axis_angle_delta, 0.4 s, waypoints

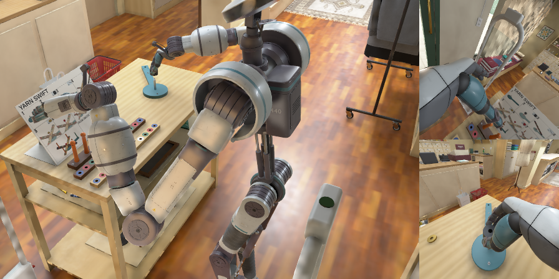R 769 -441 141, 42 25 -87, 52 -85 0, 34, tips 22 32 153, 30 86 154, 6 88 154. L 620 341 383, 70 -44 -57, -47 -87 10, 119, tips 21 14 152, 30 -130 154, 6 -130 154. Base. Camera -439 1159 1182, 38 -70 -61, -88 -48 1

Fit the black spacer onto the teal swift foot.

right position: -0.2 0.5 -4.1; rotation: -0.41 -0.38 0.83 1.1; gripper: 1.9; thumb: 0.3 3.1 -1.0; index: -0.1 -2.0 -0.6; middle: 0.1 -1.2 -0.4
left position: 0.0 0.0 -0.1; thumb: 0.0 0.0 0.0; index: 0.0 0.0 0.0; middle: 0.0 0.0 0.0
